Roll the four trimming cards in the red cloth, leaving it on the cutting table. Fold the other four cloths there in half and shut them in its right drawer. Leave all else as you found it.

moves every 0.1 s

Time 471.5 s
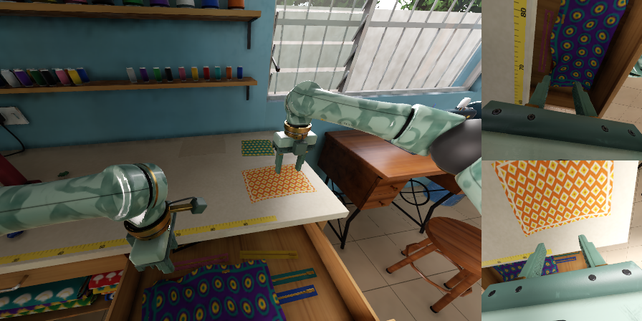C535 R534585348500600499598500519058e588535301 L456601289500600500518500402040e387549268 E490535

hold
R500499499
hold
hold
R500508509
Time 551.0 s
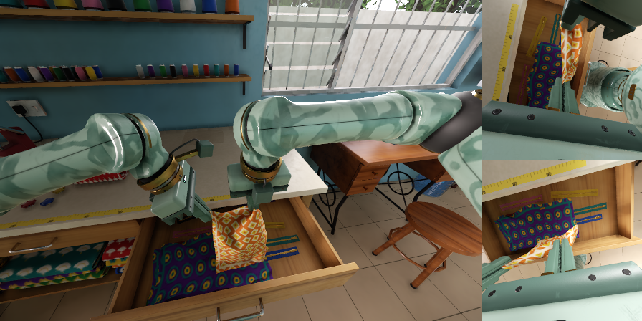C535 R503582309497599517598500519002e577527303 L478581301542591508519500402002e390549270 E490535

R499526506 L499527505
R499523505 L499524505
R499520504 L499520504
R500517503 L499517504
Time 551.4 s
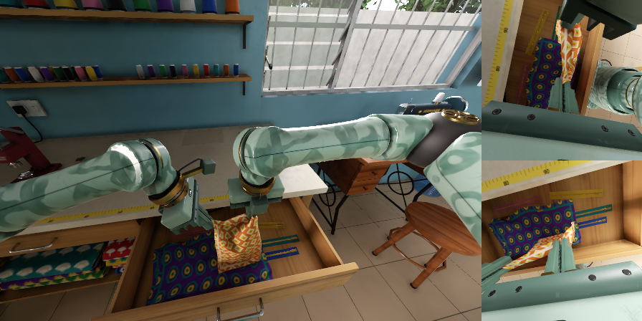C535 R503593311497599517598500519002e577534305 L478592304542591508519500402002e390556270 E490535

R500516503 L499516504
R499514505 L499515504
R499513507 L499514506
R499512509 L498512508
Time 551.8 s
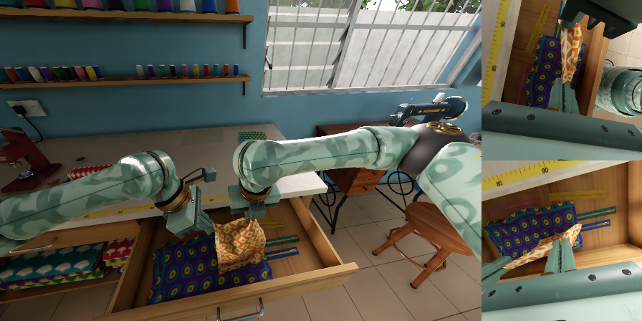C535 R502600314497599517598500519002e576539306 L477599306542591508519500402002e391561269 E490535

R499511510 L498511510
R498510510 L498510511
R498510511 L498510511
R498510511 L498510511
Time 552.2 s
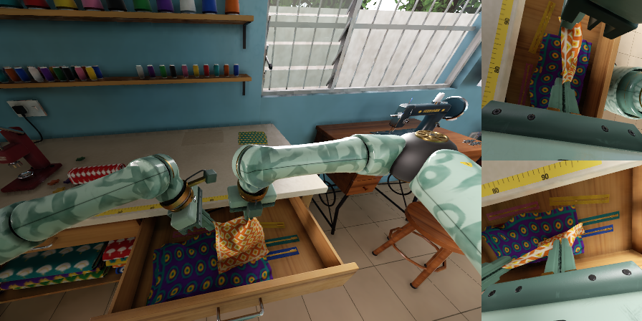C535 R501604318497599517598500519002e575543306 L476604311542591508519500402002e392564269 E490535

R498510511 L498510511
R498510511 L498510511
R498510511 L498510510
R498509511 L497509511
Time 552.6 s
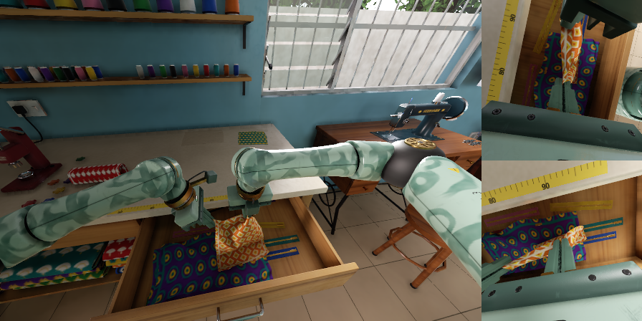C535 R500609323497599517598500519002e574547307 L475609315542591508519500402002e394567270 E490535

R498509511 L497509512
R498509511 L498509511
R499509511 L498509511
R498509512 L498509512
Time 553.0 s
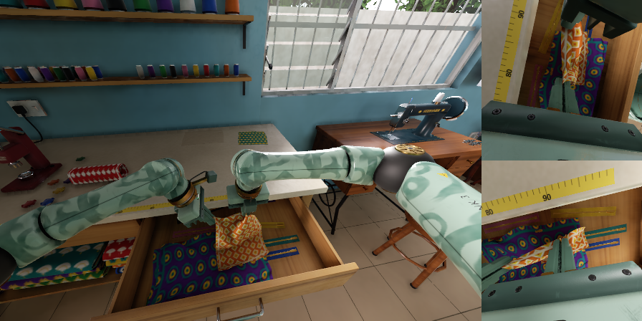C535 R500614328497599517598500519002e572550307 L474613321542591508519500402002e396569270 E490535

R498508512 L498509512
R498508511 L498508511
R498508511 L497508511
R498509512 L497509512
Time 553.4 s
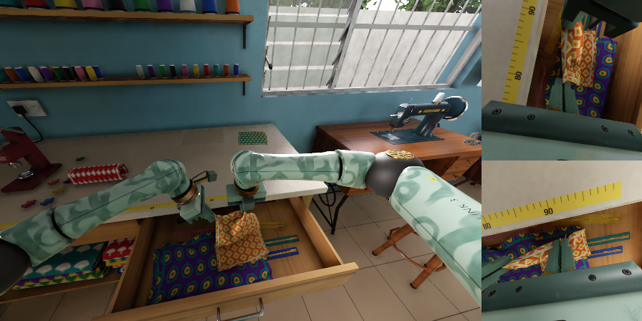C535 R498618334497599517598500519002e570554307 L473618326542591508519500402002e398571271 E490535

R498509511 L498509511
R499505506 L499505506
R500500502
hold
